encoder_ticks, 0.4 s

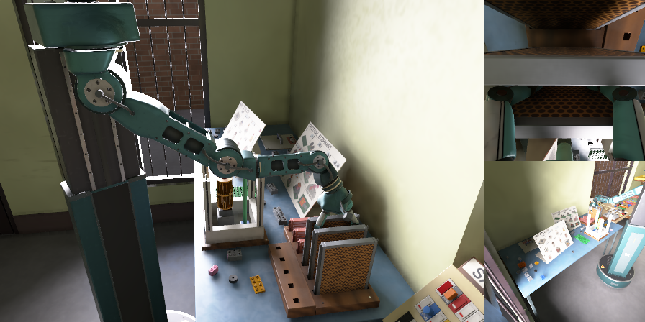R joints -63 47 43 -25 -57 -140, 382 513 906, 0 0 -100, -86 -50 0, 51, tips 0 -46 152, 40 23 153, -7 4 149. Torso joints 747. Base. Camera 871 -209 1565, -71 54 -44, 61 79 -1
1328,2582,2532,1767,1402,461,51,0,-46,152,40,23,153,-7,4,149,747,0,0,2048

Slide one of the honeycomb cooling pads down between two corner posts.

1328,2575,2585,1779,1359,438,36,0,-47,152,39,23,153,1,0,145,748,0,0,2048
